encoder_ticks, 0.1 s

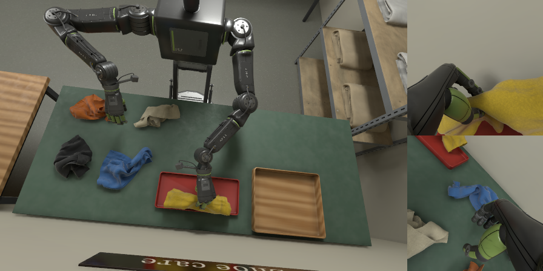R joints 97 79 -103 133 59 -61 53, 406 -272 139, -2 0 -100, 99 17 -2, 47, tips 15 16 124, 21 78 125, 4 78 125, -13 78 122, -27 80 109. L joints 72 14 -78 52 9 -48 84, 772 125 108, 49 -1 -87, -84 -26 -47, 16, tips 10 -19 125, 26 -47 125, 9 -53 128, -10 -43 56, -22 -42 51. Torso joints 459. Base. Camera 777 70 1005, -34 5 -94, -9 99 8
3156,2950,879,3566,2719,1358,2651,47,15,16,124,21,78,125,4,78,125,-13,78,122,-27,80,109,2863,2206,1156,2638,2151,1501,3005,16,10,-19,125,26,-47,125,9,-53,128,-10,-43,56,-22,-42,51,459,0,0,2048

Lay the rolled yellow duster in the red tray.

3156,2950,879,3566,2719,1358,2652,47,15,15,124,21,78,125,4,78,125,-13,78,122,-27,80,109,2827,2235,1155,2703,2072,1483,3072,1,17,-51,117,20,-37,120,5,-37,119,-10,-43,56,-21,-41,52,459,0,0,2048
